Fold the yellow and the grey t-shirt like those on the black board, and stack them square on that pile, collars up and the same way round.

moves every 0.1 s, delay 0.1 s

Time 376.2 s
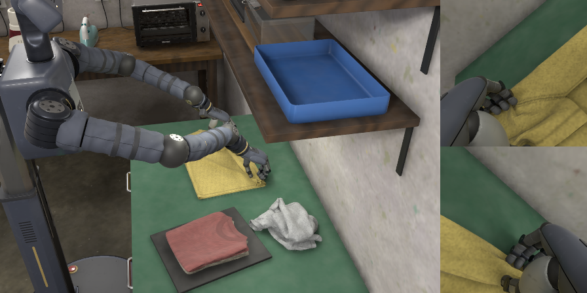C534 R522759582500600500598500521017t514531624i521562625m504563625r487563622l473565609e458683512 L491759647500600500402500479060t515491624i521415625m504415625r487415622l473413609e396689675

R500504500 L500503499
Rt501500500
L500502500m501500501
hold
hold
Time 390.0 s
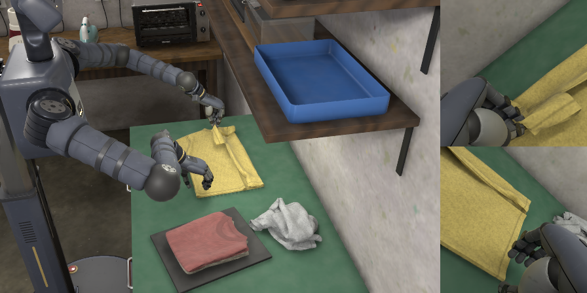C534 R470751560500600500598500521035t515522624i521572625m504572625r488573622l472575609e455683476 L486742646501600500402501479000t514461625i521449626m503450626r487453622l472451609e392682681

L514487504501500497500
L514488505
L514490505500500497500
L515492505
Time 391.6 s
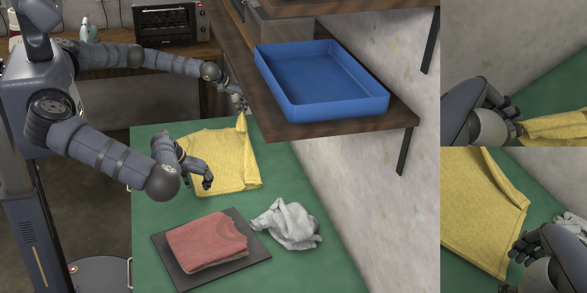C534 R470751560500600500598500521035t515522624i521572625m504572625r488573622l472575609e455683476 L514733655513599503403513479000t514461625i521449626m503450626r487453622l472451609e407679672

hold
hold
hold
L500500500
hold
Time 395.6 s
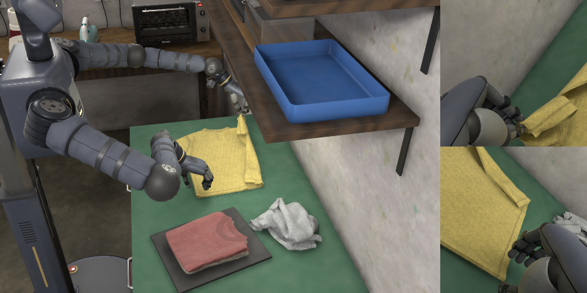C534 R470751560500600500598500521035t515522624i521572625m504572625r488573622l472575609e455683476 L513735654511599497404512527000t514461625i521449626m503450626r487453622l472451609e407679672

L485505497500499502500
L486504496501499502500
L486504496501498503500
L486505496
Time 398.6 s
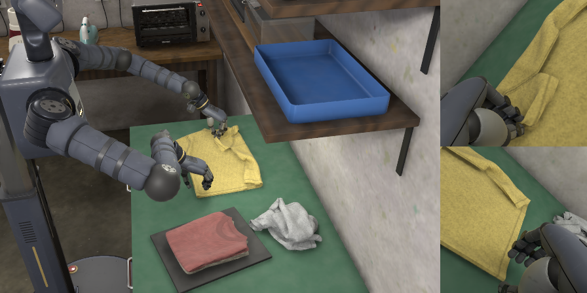C534 R470751560500600500598500521035t515522624i521572625m504572625r488573622l472575609e455683476 L487758647500600500401500513000t514461625i521449626m503450626r487453622l472451609e392685679

L496501502
L496501501
L497500501
L498500501
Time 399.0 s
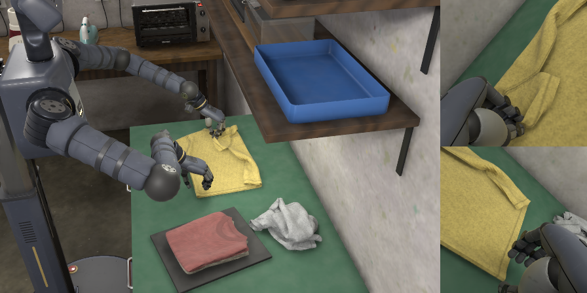C534 R470751560500600500598500521035t515522624i521572625m504572625r488573622l472575609e455683476 L485758648500600500401500513000t514461625i521449626m503450626r487453622l472451609e390685680

L498500500
hold
hold
hold
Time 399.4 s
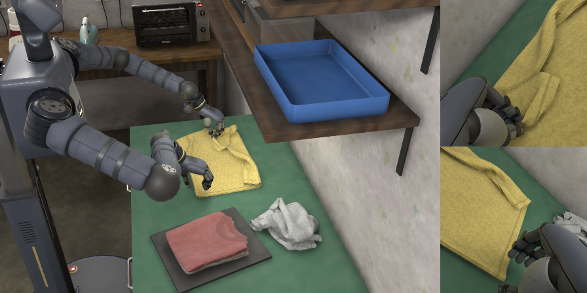C534 R470751560500600500598500521035t515522624i521572625m504572625r488573622l472575609e455683476 L484758648500600500401500513000t514461625i521449626m503450626r487453622l472451609e389685680

R504498502t500508501i500493501m500491500r500491500l500491500
R510496504t500511501i500490501m500488500r500488500l500488500
R516494506t500508500i500492500m500496499r500494499l500494500
R519493507t501509498i500495499m500497499r500495499l500496500
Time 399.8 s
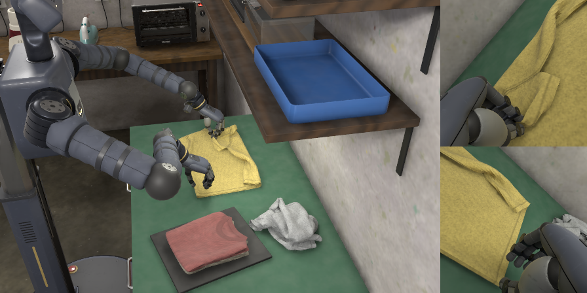C534 R473750561500600500598500521020t515529625i521565626m504563626r488564622l472566609e455682477 L484758648500600500401500513000t514461625i521449626m503450626r487453622l472451609e389685680

R520494508t500502500i500497500m500498500 L500501500
R521494509t501509497i500494498m500496499r500498500
R521495509t501518493i500489496m500494498e506493510
R520497509t499498500i501500500m500501500
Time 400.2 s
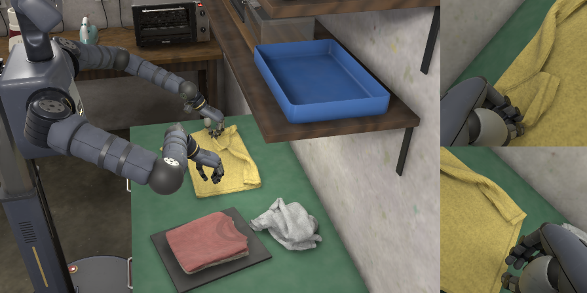C534 R482748565500600500598500521007t516537623i521558624m504561625r488561621l472564609e457680480 L484758648500600500401500513000t514461625i521449626m503450626r487453622l472451609e390685680

R520497509t500501500i500500501m500499500 L501500501
R520498509t500499501i500500501
R520499509t501509497i499495498m500497499 L500501500
R520499510t499493502i500504501m500501501
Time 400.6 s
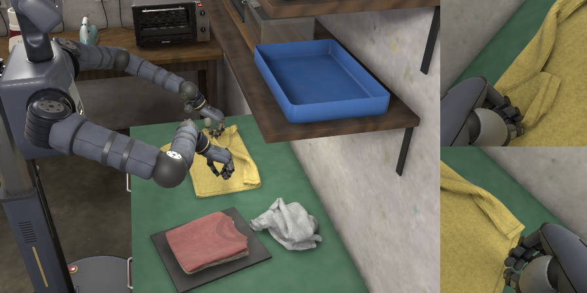C534 R491747569500600500598500521001t516541622i521556624m504559624r488561621l472564609e459679484 L485759648500600500401500513000t514461625i521449626m503450626r487453622l472451609e390685680

R520499510
R520499510t499490503e503497513 L500501500
R521500511e503496515
R522502512e503498518
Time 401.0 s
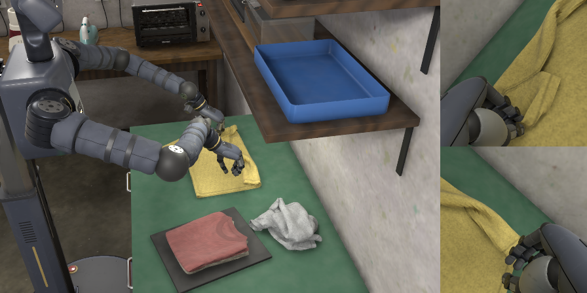C534 R500746573500600500598500521012t515534624i521560625m504560625r488561621l472564609e460678490 L485759648500600500401500513000t514461625i521449626m503450626r487453622l472451609e390685680

R522505513 L500502500
R522507513
R519508512
R515509509 L499502499
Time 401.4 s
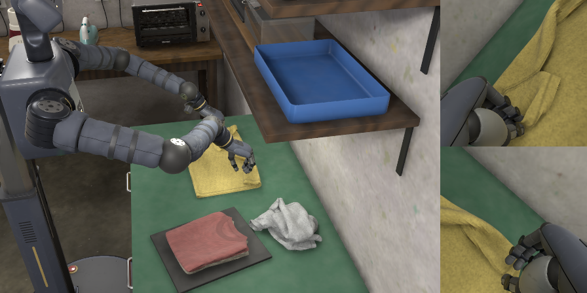C534 R510749579500600500598500521013t515533624i521561625m504560625r488561621l472564609e460678499 L485759648500600500401500513000t514461625i521449626m503450626r487453622l472451609e390686680

R510511505
R506513502 L500502500
R504516501 L500503500
R502518501
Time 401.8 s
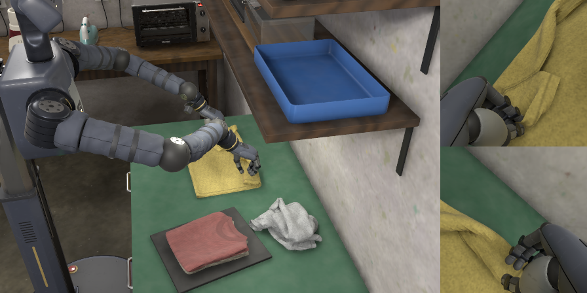C534 R514754581500600500598500521013t515533624i521561625m504560625r488561621l472564609e459681504 L485760648500600500401500513000t514461625i521449626m503451626r487453622l472451609e390686680

R500515500 L499503500
R500511500
R501506500 L499503500
hold
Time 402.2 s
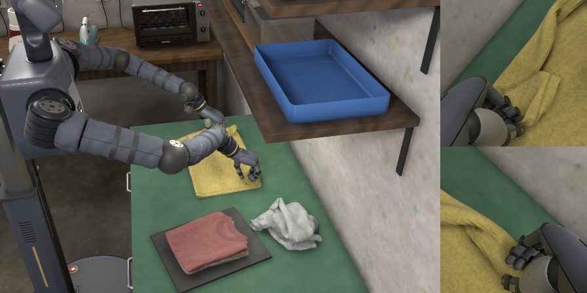C534 R514760582500600500598500521012t515533624i521560625m504560625r488561621l472564609e458685506 L485760648501600500401501513000t514461625i521449626m503451626r487453622l472451609e390686680

hold
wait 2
R500501499e501496500
R501501498m499501501
R502501497
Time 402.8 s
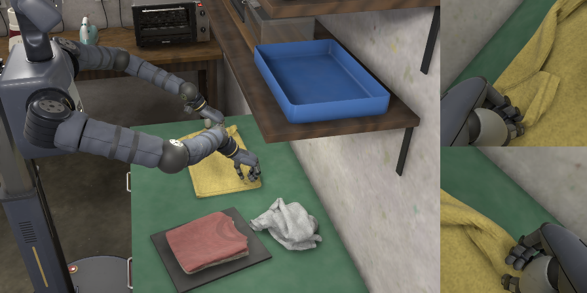C534 R514760581500600500598500521012t515533624i521560625m504560625r488561621l472564609e458684507 L485760648501600500401501513000t514461625i521449626m503451626r487453622l472451609e390686680

R502501497
R502501496m500501500
R502501496
R502501496
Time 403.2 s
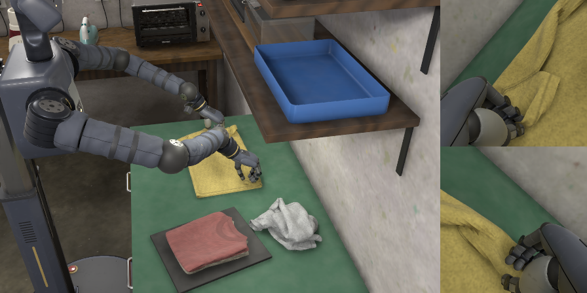C534 R515760580500600500598500521013t515533624i521560625m504560625r488561621l472564609e458684506 L485760648501600500401501513000t514461625i521449626m503451626r487453622l472451609e390686680

R501501496
R501501496
R502501496
R502501496m501501500
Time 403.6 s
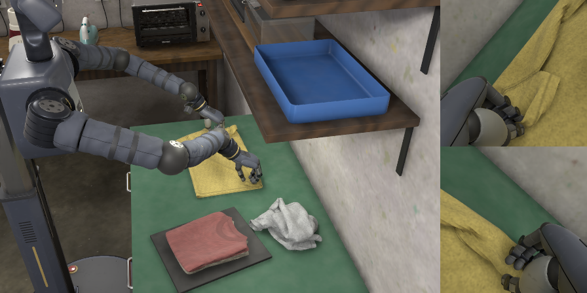C534 R515760578500600500598500521013t515533624i521560625m504561625r488561621l472564609e458684504 L485760648501600500401501513000t514461625i521449626m503451626r487453622l472451609e390686680

R502501496
R502501496
R502501496
R502501496m500500501
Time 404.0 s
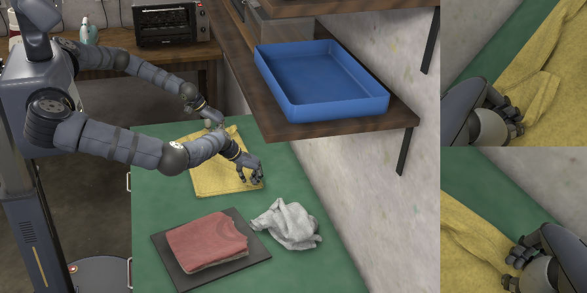C534 R516760577500600500598500521013t515533624i521560625m505561625r488561621l472564609e458684503 L485760648501600500401501513000t514461625i521449626m503451626r487453622l472451609e390686680

R502500497
R501500497
R501501498m499500500
hold
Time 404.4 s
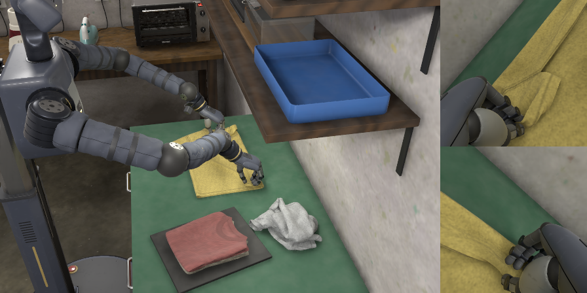C534 R516760575500600500598500521013t515533624i521560625m505561626r488561621l472564609e458684502 L485760648501600500401501513000t514461625i521449626m503451626r487453622l472451609e390686680

hold
Lt502483494
Ri501501500 L499502500t502493497i500501499m501496499r499492501l498493502
L498501500t501511499i500484501m500483500r499480502l498478502
L498502499t501525500i500475500m500473500r499470501l500470500
L497502499t500527500i499476500m500478500r501474500
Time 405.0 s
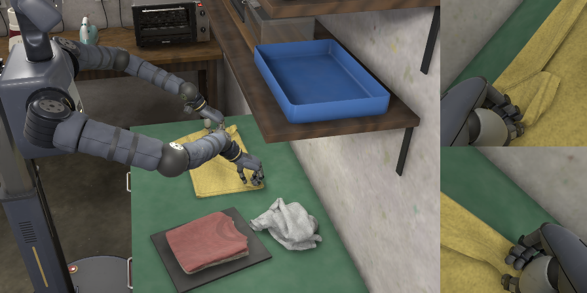C534 R516760575500600500598500521013t515533624i522560625m504561625r488561621l472564609e458684502 L484760648500600500401500513000t515461624i521446626m504445625r486444623l470443611e390686680

L497500499t500517500i499478498m501485500r501486498l502489499
Ri499501501 L497500500i499484497m501488499r501495499l501494499
L498500500i500488498m501490500
L498500499i501499500m500493499
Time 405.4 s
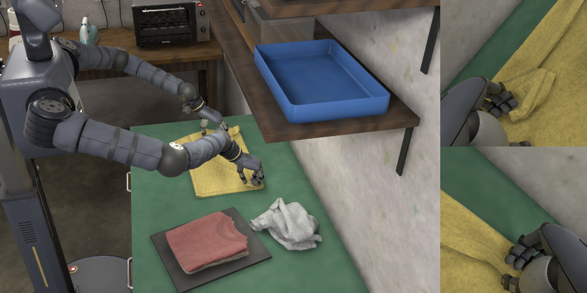C534 R516760575500600500598500521013t515533624i522561625m504561625r488561621l472564609e458684502 L483760648500600500401500513052t515486624i520417624m504421625r487420622l472419610e389686680

Ri500501500 L497500499i501505502m500496500
L497500499i500507502m500499500
L498500500m500502501
L498500500t500495500i500502500m500500501r500501500l500502500
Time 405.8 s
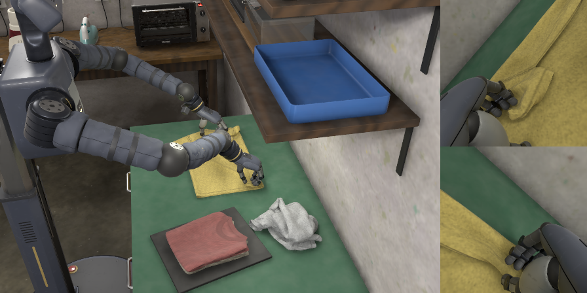C534 R516760575500600500598500521013t515533624i521560625m504561625r488561621l472564609e458684502 L482760647500600500401500513056t515487624i521417625m504414625r487420622l472417609e388686681

L497501499t500489499i500504499m500502500
L497501499t500501500i500501500m500503500r500499500l501500500
L497500499t500498500i500503500m500502500r500504500l500503500
Rm501500500 Lt500495499i500505500m500504500l500504500
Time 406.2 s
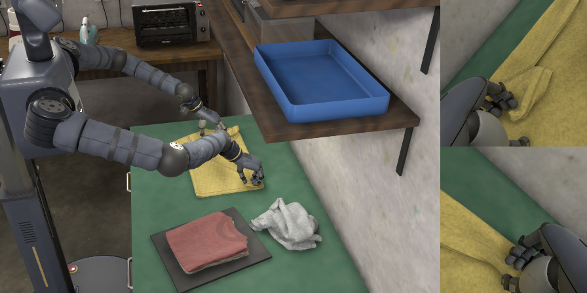C534 R516760575500600500598500521013t515533624i521560625m504561625r488561621l472564609e458684502 L481760647500600500401500513047t515480624i521421625m504416625r487420622l472418609e387686681

Lt500504500i500499500r500499500l500499500
hold
L500500500i500496500
L500496500m499501500
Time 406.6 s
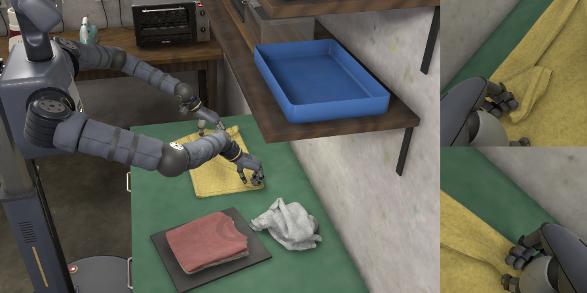C534 R516760575500600500598500521013t515533624i521560625m505560625r488561621l472564609e458684502 L480760647500600500401500513049t515484624i521421625m504419625r487421622l472419609e386686681

L500490500e501493503
Rm499500500 L502481500500498500500e502490504
L505474500500495500500i500501500
L511474499500492500500m500499500
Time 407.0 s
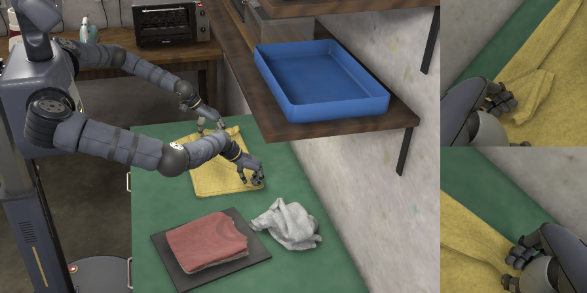C534 R516760575500600500598500521013t515533624i521560625m504560625r488561621l472564609e458684502 L480755647500600500401500512052t515487624i521419625m503420625r487420622l473418609e387683682

Ri500502500 L515478498500489500500
L511487498500492500500
hold
Rm500501500
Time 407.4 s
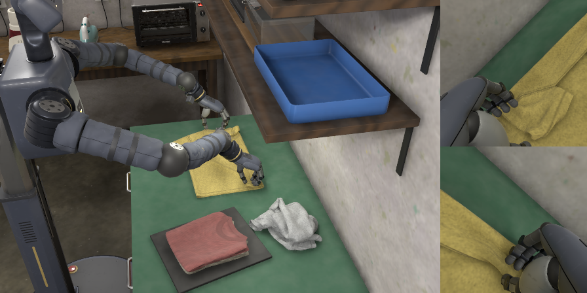C534 R516760575500600500598500521013t515533624i521561625m504560625r488561621l472564609e458684502 L485746647500600500400500499052t515487624i521420625m503419625r487420622l473418609e389682682

Ri500501501
hold
hold
hold
L500501499
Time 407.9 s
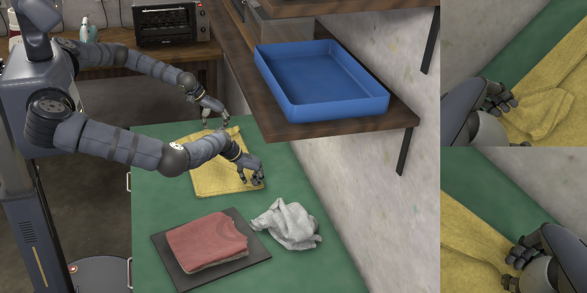C534 R516760575500600500598500521013t515533624i521561626m504561625r488561621l472564609e458684502 L485746647500600500400500499052t515487624i521420625m503419625r487420622l473418609e390682682

hold
Rm501500501
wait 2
Ri500501500 L505500501500502500500t500491500i500508500m501508500r500509500l500508500
L510500502500504500500t500488500i500512500m501512500r500512500l500511500
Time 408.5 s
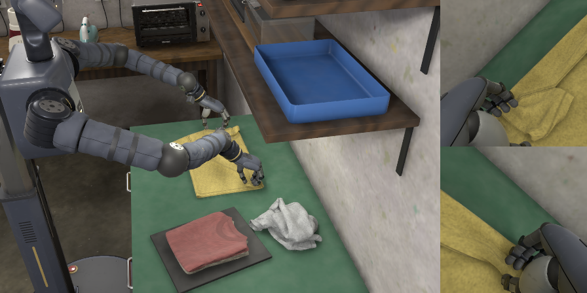C534 R516760575500600500598500521013t515533624i521561626m505560626r488561621l472564609e458684502 L485746646500600500400500499052t515487624i521420625m503419625r487420622l473418609e390682681

Rm499501500 L514500501500506500500t500488500i500512500m500512500r500513499l500511500
L517501502500508500500t500489500i500512500m500512500r500512499l500511500
L518502502500508500500t500491500i500505500m500505500r500506500l500505500
L517503502500507500500t500497500i500506500m500505500r500505500l500506500
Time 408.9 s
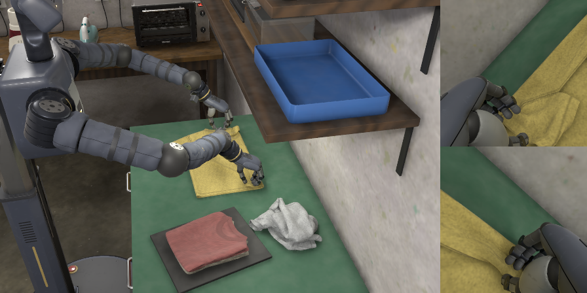C534 R516760575500600500598500521013t515533624i521561625m504561625r488561621l472564609e458684502 L491747647500600500400500508025t515474624i521434626m504433625r487434621l472431609e394682680

L516503501500507500500t500497500m500503500
L514504502500506500500t500498499i500503499m500502500
L512505502501506500500t500498500i500501500m500502500
L511505501500505499500t500496499i500502500
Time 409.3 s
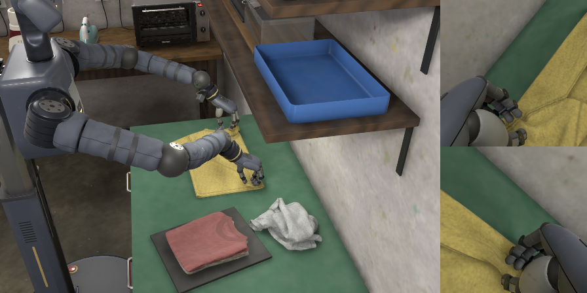C534 R516760575500600500598500521013t515533624i521561625m504561625r488561621l472564609e458684502 L498748648500600500402500519014t515468624i521439625m504438625r487439621l472437609e400682676

L509505501500504499500t500499500i500500501
L507506501500504500500
L506506501500503500500i500499500
L505508501500503500500
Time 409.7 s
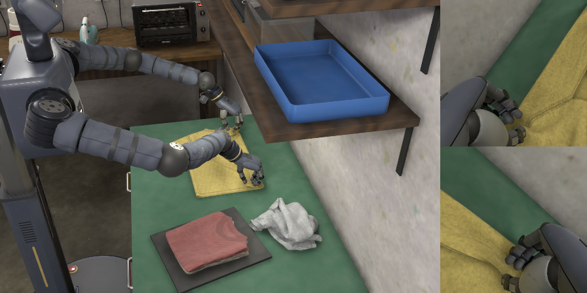C534 R516760575500600500598500521013t515533624i521561625m504561625r488561621l472564609e458684502 L502751649500600500403500526011t515466624i521440626m504439625r487439621l472437609e403683673

L504511501
L503512500500502500500
L502513500
Rm501501500 L501512501
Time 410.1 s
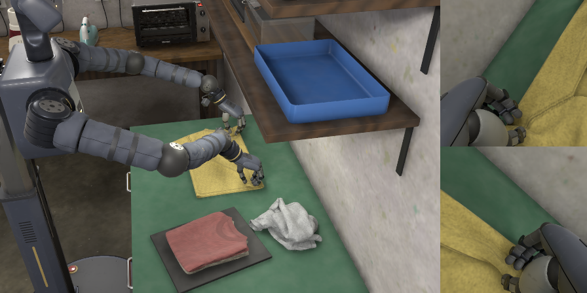C534 R516760575500600500598500521013t515533624i521561625m504561625r488561621l472564609e458684502 L504755649500600500404500529012t515466624i521439626m504439625r487439621l472437609e406686670

Ri501500500 L501510500
L501507500
L500504500500501500500e502498500
Le501497501
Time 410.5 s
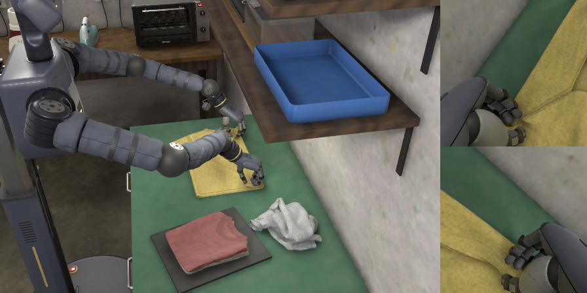C534 R516760575500600500598500521013t515533624i522560625m505561625r488561621l472564609e458684502 L504759649500600500405500530012t515466624i521440626m504439625r487439621l472437609e406688668

Ri500501500m499500501
Ri499501500
hold
L500500501
L499500503
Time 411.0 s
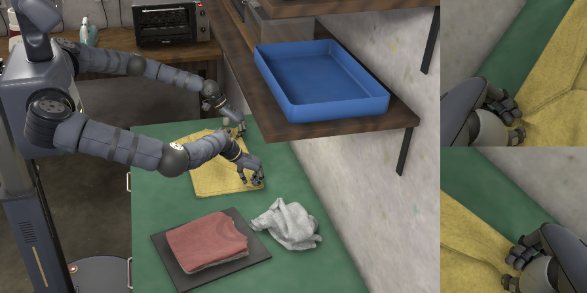C534 R516760575500600500598500521013t515533624i521561625m504560626r488561621l472564609e458684502 L504760649500600500405500531012t515466624i521439626m504439625r487439621l472437609e407687668

L499500505
Rm500501500 L498500507
Ri500500501 L498500508
L498500508
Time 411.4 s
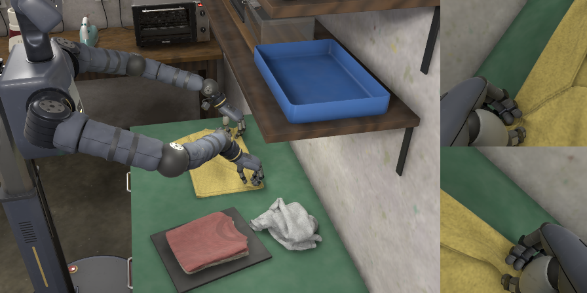C534 R516760575500600500598500521013t515533624i521561625m504560626r488561621l472564609e458684502 L503760651500600500405500531012t515466624i521439626m504439625r487439621l472437609e406687669

L499500507
L499501507
L499501507
L498501508
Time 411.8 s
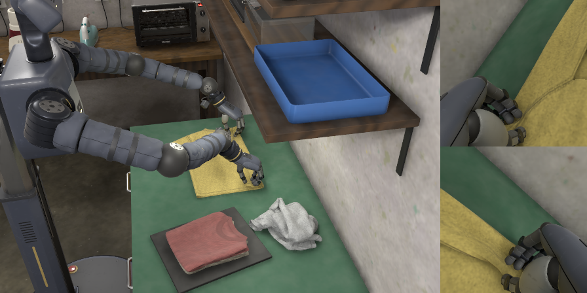C534 R516760575500600500598500521013t515533624i521560626m504561625r488561621l472564609e458684502 L503760655500600500405500531012t515466624i521439626m504439625r487439621l472437609e405687669

L498501508r501500500
Ri500501499 L498500507
L498500508t499501501
L499501508
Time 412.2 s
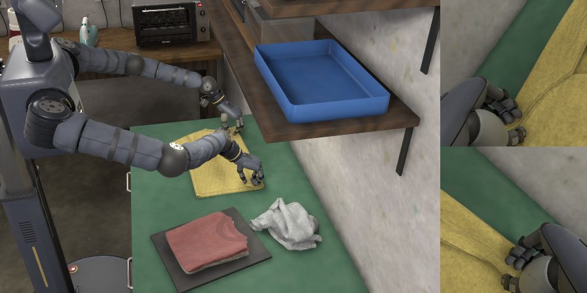C534 R516760575500600500598500521013t515533624i521560626m504561625r488561621l472564609e458684502 L502760658500600500405500531012t516466624i521439626m504439625r488439621l472437609e404687670

L499501508
L498501508t499502500r499499500
L498501508
L498501508
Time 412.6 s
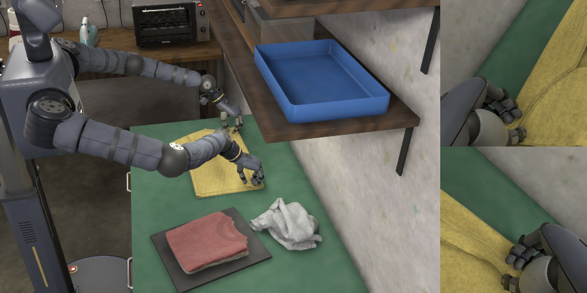C534 R516760575500600500598500521013t515533624i521561625m504561625r488561621l472564609e458684502 L501760661500600500405500531012t516466625i521439626m504439625r488439621l472437609e404687671

L498501509t498502500
Ri501500501 L498501509
L498501509r500501501
Ri500500501 L498501509
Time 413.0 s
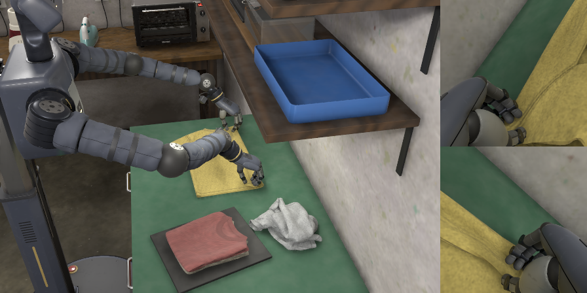C534 R516760575500600500598500521013t515533624i521561625m504561625r488561621l472564609e458684502 L500759664500600500405500531013t515467624i521439626m504439625r487438621l472437609e403687671

L498502509
L498502509
L498501508t501499500i501501499m499501499
L499502508r500500499
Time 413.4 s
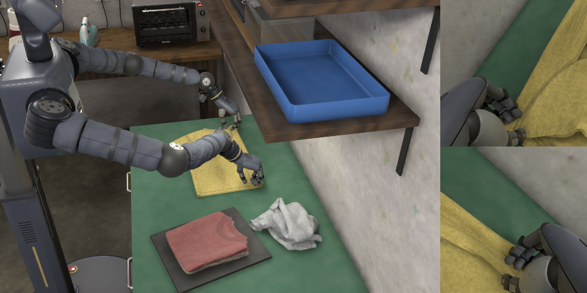C534 R516760575500600500598500521013t515533624i521561626m504561625r488561621l472564609e458684502 L500759667500600499405500531014t514468624i521439626m504439626r487439622l472437609e402687671

L499502507m499502499
Ri500500499 L499502505i500501500
Lt500497499m500501500r500504500l500505500
Lt501493498i499503499m500502499
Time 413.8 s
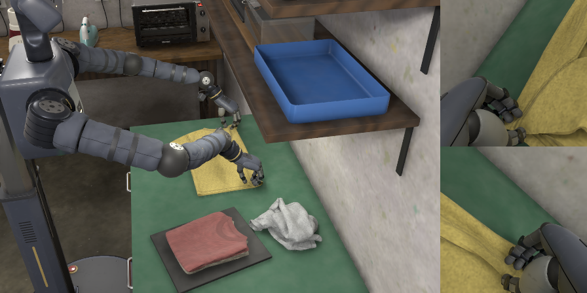C534 R516760575500600500598500521013t515533624i521560626m504561625r488561621l472564609e458684502 L499759669500600499405500531013t515467624i522439625m504438625r487439621l472437609e402687672

Ri499501500 Lt501490497i499504499m500503499
hold
hold
Lt500499500r500501500
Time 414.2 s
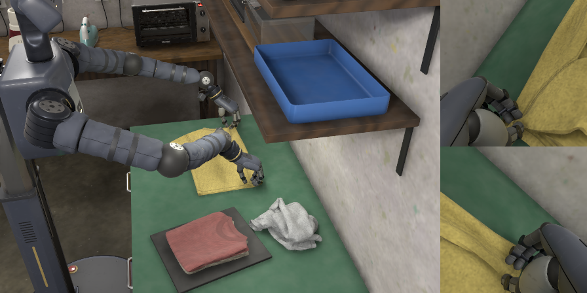C534 R516760575500600500598500521013t515533624i521561625m504561625r488561621l472564609e458684502 L499760669500600499405500531003t516459622i521442624m504439625r487443621l472442609e402687672

Lt500501501i500501500
R500499500t500493500i500508500m501508500r500507500l500507500 L499499502501499500500t500502501i500499500m500501500r500500501
R500494500t500489500i500514500m501514500r500510500l500511500 L498495502501498500500t500508501i500495500m500497500r500494500l500494500
R500488500i501515500m501515500r500510500 L497490502500497500500t499515502i500489501m500491501r500488500l500492500
R498482500i501507500m500506500 L496484499499496500500t499517502i500488501m500489501r500491499l500487500
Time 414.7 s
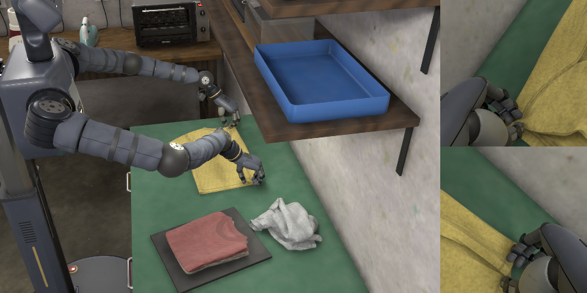C534 R516759575500600500598500521026t515527624i520568625m505568625r488567621l472570609e459683501 L499759670500600500404500529006t516461623i521441625m504439625r487442622l472441609e401687673

R495480499i500499500m499499500 L494481498500495500500m500491500r500491500
R492481497e504488489 L491481495500494500500t500507500i500496500m500496500r500493500l500492500e488485514
R488483495 L489482492500493500500
R484484493 L487483490500492500500
